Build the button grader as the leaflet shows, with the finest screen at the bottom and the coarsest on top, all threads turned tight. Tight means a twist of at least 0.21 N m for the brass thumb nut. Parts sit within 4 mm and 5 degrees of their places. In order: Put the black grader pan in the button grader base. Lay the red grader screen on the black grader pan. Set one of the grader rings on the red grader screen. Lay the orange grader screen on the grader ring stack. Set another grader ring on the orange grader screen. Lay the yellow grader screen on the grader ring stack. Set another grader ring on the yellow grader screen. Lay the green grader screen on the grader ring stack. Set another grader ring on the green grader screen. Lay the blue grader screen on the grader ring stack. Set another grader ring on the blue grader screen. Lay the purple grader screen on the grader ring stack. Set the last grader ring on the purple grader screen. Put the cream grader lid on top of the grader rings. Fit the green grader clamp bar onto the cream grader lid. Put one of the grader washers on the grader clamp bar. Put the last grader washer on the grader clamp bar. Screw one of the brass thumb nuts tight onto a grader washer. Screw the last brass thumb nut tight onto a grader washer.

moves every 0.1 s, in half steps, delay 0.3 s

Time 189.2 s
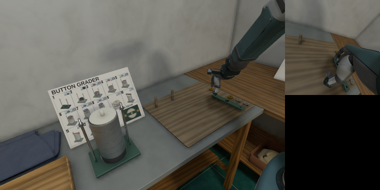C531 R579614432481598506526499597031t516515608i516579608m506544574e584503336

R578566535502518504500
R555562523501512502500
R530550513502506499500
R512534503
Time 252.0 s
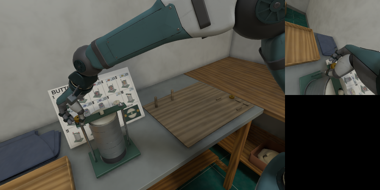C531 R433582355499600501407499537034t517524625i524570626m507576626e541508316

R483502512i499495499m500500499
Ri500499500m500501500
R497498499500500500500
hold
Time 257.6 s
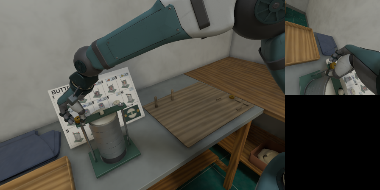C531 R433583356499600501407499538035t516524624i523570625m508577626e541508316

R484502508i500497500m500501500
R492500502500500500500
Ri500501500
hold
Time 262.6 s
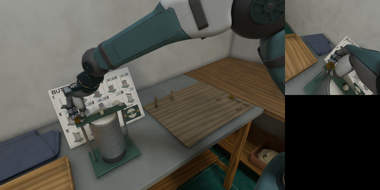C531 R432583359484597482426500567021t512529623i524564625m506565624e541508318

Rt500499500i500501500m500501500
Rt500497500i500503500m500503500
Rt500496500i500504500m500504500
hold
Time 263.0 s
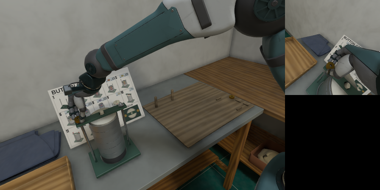C531 R432583359480596480429500571023t512528623i524565625m506566624e542507317

Ri500501500m500501500
Rt502498500i500501500
Ri500501500m500500501
Rt503499501i500502500m500501501
hold
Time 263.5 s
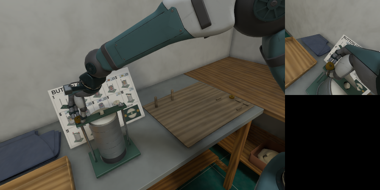C531 R432583360480596480430500571031t512523623i524569625m506570624e542507317

hold
R497500499506490495500t501498500i500502500m500503500
R497500499512480488500
R497498497516474486500m500502500
R497498497517474488500
R497498497517474488500
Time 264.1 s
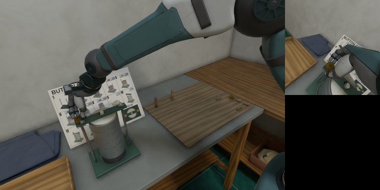C531 R432583360481596481428500569034t515522624i524571625m506571625e542508317

R497500497515476489500
R499500498510484493500
hold
hold
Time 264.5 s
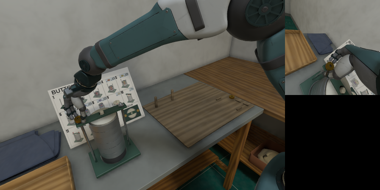C531 R432583360493599490416500555038t515520624i524572625m506573625e540509318

Rt500506500i500495500m500494500
Rt500512500i500489500m500488500
Rt500512500i500489500m500488500
Rt500503499i499500500m500499499
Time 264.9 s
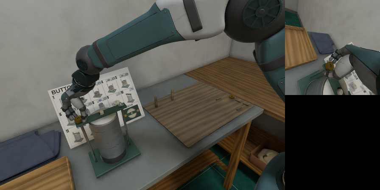C531 R432583360497600494413500548038t515520624i524572625m506573625e539509318

Rt501514495i498497498m499495496
Rt503526490i498490496m499490494
R498498501498502501500t503531488i498486495m499487494
R499498503494510505500t503529489
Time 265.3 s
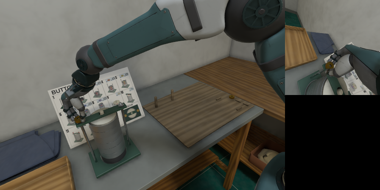C531 R432583360497600494413500549024t515526625i525565626m507565626e539509318

R500498504489520509500t503530488i498485495m500485494
R502498504485526511500t504531488
R503498505483528512500
R503500505484528514500
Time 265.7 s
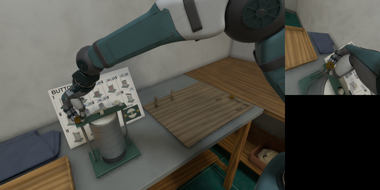C531 R432584359496600492414500551021t515529624i524564624m505565624e540509318

R504500505485526516500
R504500505485526516500
R504500505485526516500t509531488
R506502504486524517500
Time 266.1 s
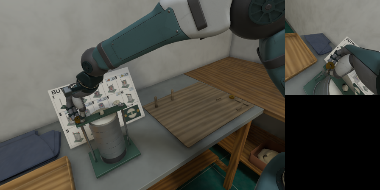C531 R432584359485597483425500566021t511529624i525563624m507565624e541508318

R506502504486522517500t512531488
R504502505490516511500
Rt510523492i497490496m499487495
Rt503508498i499496499m500496499
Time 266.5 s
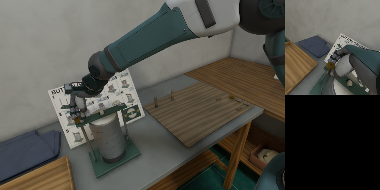C531 R432583359470593477437500578021t509529623i525563625m507566625e544506317

Rt500499500i500501500m500501500
Rt500497500i500503500m500503500
Rt500496500i500505500m500505500
Rm500504500
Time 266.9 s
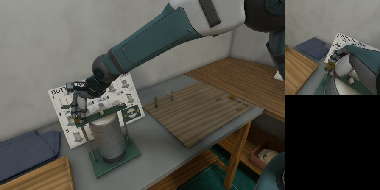C531 R432583359464590475443500582022t510529623i525564625m507566625e545506316

Rt500498500i500502500m500501500
Rt502498500
Rt504498501i499501500
Rt505499501
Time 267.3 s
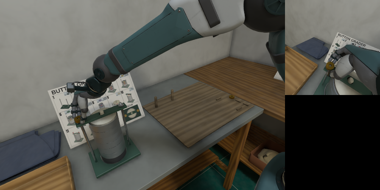C531 R433584360464590475443500582030t509525623i525569625m507571625e545506317

hold
Rm500501500
Rt501500500
R500500500502498499500t501498500i500503500m500502500
R499498498506490493500
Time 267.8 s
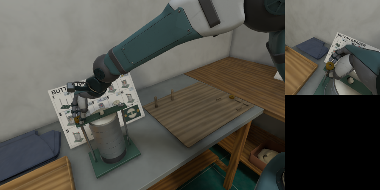C531 R433584360464590475443500582033t514523624i524570625m507570625e545506317

R497498499511482486500
R496498500514476483500
R495500498516474482500
R495498498515474484500
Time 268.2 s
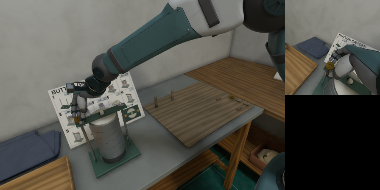C531 R433583360468592476439500580036t515521624i524573625m507572625e545506317

R497498497516474486500
R497498497516474486500
R497498497517474488500
R497498497517474488500
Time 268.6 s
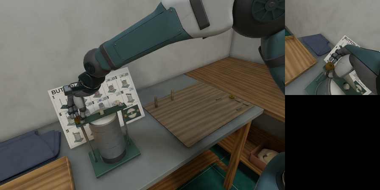C531 R432583360484597482426500567037t515521624i524573625m507572625e542508318

R498500496517472488500
R498500496517472490500
R498500496518472492500
R498498496517474494500
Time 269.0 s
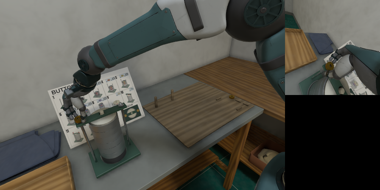C531 R432583360495600492414500552037t515521624i524573625m507572625e540509318

R498500496517474494500
R498500496519472493500
R498500496517474494500
R501500497512484497500
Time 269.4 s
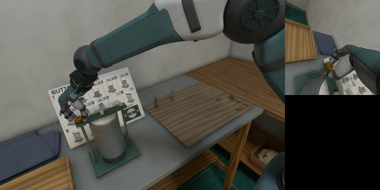C531 R432583359501600504406500534037t515521624i524573625m507572625e539510318

hold
hold
Rt500506500i500495500m500495500
Rt500512500i500489500m500489500
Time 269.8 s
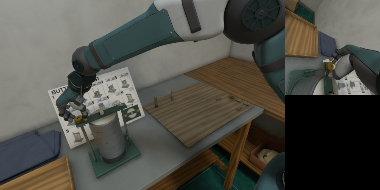C531 R432583359503599515402500519037t515521624i524573625m507572625e539510317

Ri500489500m500489500
Rt500502499i499500500m499500500
Rt501514495i498498498m499497497
Rt503526490i498492496m499491494
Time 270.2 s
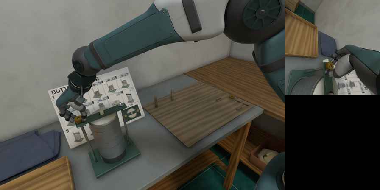C531 R432583359503599515402500519025t515527625i524566625m507566625e539509317

R498498501498502501500t504531488i498487496m499487494
R497498503492512502500
R497498503485522505500t503530488i498486496m500486495
R498498505481528507500t504531488
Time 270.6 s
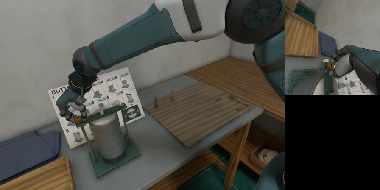C531 R432584359503599515402500519022t515529624i523566624m506565624e539509317

R499498507481530507500
R501498506480530509500
R501498506481530511500
R503498507481530511500t510532487i498489496
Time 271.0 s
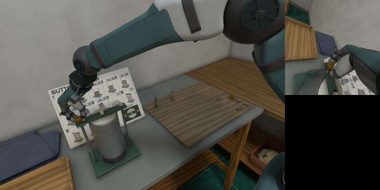C531 R432584359502600504406500534021t512529624i524564624m507565624e539510317

R503500507483528510500
R503500505488520508500
Rt510524492i498491497m499489496
Rt504508498i499497499m499496498
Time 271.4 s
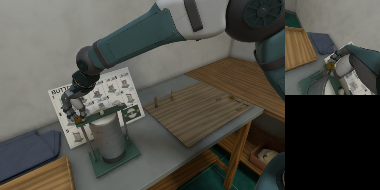C531 R432584359494599491415500552021t509529623i524564624m507566624e540509318

Rt500499500i500501500m500501500
Rt501497500i500503500m500503500
R502500504t501496500i500505500m500504500
hold
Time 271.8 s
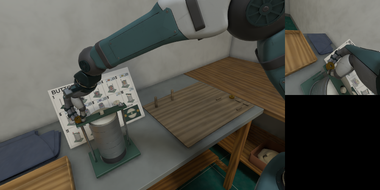C531 R432583359491599488418500557023t508528623i524564625m507566625e540509318

Rt500498500i500501500m500501500
Rt503498500i500500501
Rt505498501i500501501
Rt505499501m499501501
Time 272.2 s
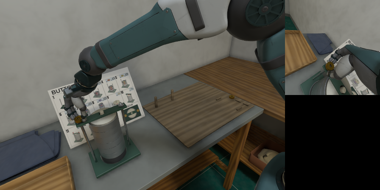C531 R432583360491599488418500558031t509524623i524569625m507570625e540509318

hold
Rt502500500i500501500
hold
R500500500502498499500t501498500i500503500m500502500
R499500498506488495500
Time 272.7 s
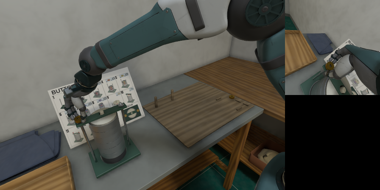C531 R432583360491599488418500558033t514522624i524570626m506571626e540509318

R497498497514478491500
R497498497516474491500
R498500496517472490500
R498500496518472492500
R498500496519472493500
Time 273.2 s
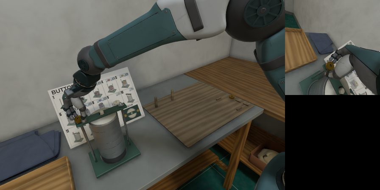C531 R432583360495600492414500551037t515521624i524573626m506573626e540509318

R499500498519472493500
R501500497517474494500
R501500497512484497500
hold
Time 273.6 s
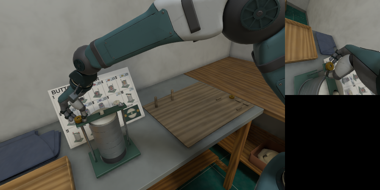C531 R432583359501600505406500533038t515521624i524573626m506573626e539510318

hold
Rt500506500i500493500m500493500
Rt500512500i500487500m500487500
Rt500509500i500491500m500491500
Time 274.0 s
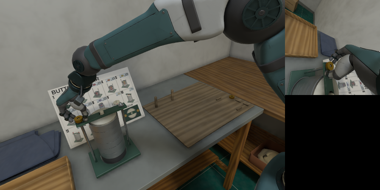C531 R432583359503599514402500521038t515521624i524573626m506573626e539510317

Rt501508498i499497498m500497498
R500500500t502519493i498493496m500494495
Rt504531488i498487495m499488494
R498498501498502501500t504531487i498486495m499487494
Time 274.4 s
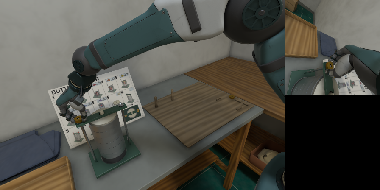C531 R432583359503599514402500521024t515526625i524565626m506565626e539510317

R498496501493512503500t504531488i498484495m499486494
R497496503485524505500
R498496505479530507500
R501498506480532509500i498486495
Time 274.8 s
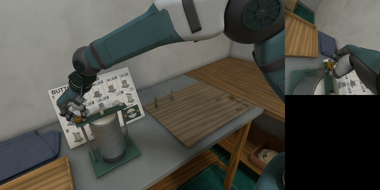C531 R432584359503599513402500521021t515529624i524565625m506564624e539510317

R501498506480532509500
R503498505481532511500
R503498505481530511500t510532487
R503498507483528512500
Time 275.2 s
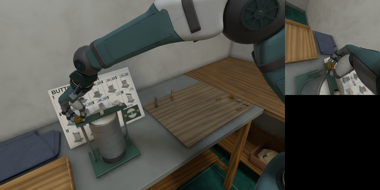C531 R432584359500600500408500539021t511529624i524563625m506565624e539510318

R503498505488520508500
Rt511524492i497491497m500488496
Rt504508498i499497499m500496499
Rt501499500i500501500m500501500
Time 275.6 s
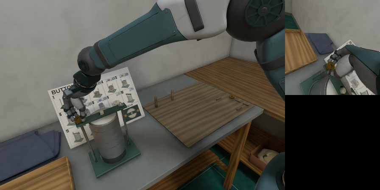C531 R432584359491599488418500557020t508529623i525563624m506565624e540509318

R502500504t501497500i500503500m499503500
Rt501496500i500504500m500505500
Rm500504500
Rm500501500
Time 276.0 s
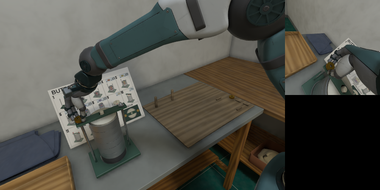C531 R432583359490598486420500560023t507528623i525564625m506566625e541509318

Rt503498500i500502500
R500500500t505498501i499502500
Rt505499501m501500500
Rt504500501i499502501
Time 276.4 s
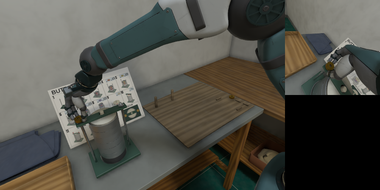C531 R432583360490598486420500560030t508524623i525568625m506570625e541509318

hold
hold
R500480500m500501501
R503458501t500497500i500503500m500504501
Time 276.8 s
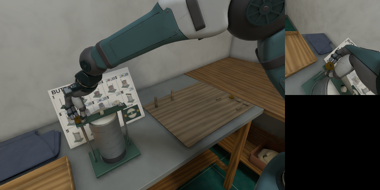C531 R432583360490598486420500560033t514523624i524571625m507570625e541509318

R516450506500502500500
R534456515500504500500
R561470532502508499500
R584480545502510499500
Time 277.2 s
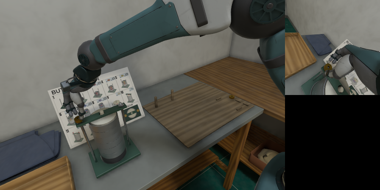C531 R432578360489598486420500561036t515522624i524572626m507572626e542508317

R598494550502512499500
R601504553501514497500
R604512554503516497500
R605514555503516497500
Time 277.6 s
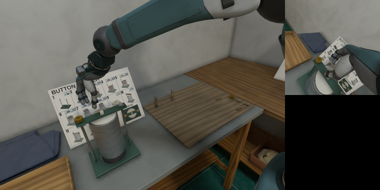C531 R446572367489599488424499565039t514520624i524574626m507574626e550503316

R607516554503516497500
R605518555503518497500
R605522555501518497500
R605522555501518497500
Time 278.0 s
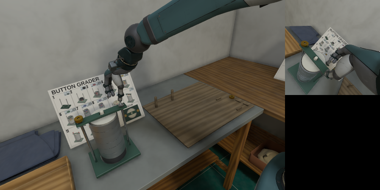C531 R467575377489599491432499573039t514520624i524574626m507574626e562499314

R605522555503520497500
R605524555501520497500
R605524555501520497500
R605524555500520496500
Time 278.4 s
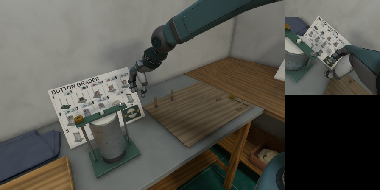C531 R488579388489599493442499582039t514520624i524574626m507574626e570496311

R606524557500522496500
R607524556503522497500
R607526554503522497500
R607524554503522497500
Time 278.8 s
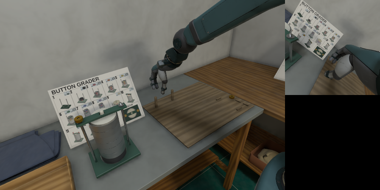C531 R509584399490599496455500589039t514520624i524574626m507574626e575496311

R607526556500522496500
R607526556500522496500
R607528554501522497500
R607528554501522497500
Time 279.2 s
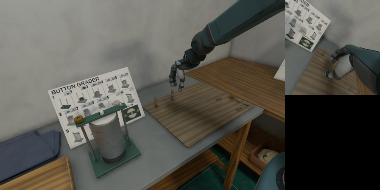C531 R529589409492600498470499595039t514520624i524574626m507574626e577496312

R607530554501522497500
R607530556501520497500
R607530554500520496500
R606532553500518496500
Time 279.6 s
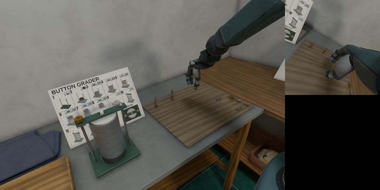C531 R550595420493600499486500599039t514520624i524574626m507574626e579497318

R606534553501518497500
R606536553501518497500
R603538552500516496500
R603538552500516496500
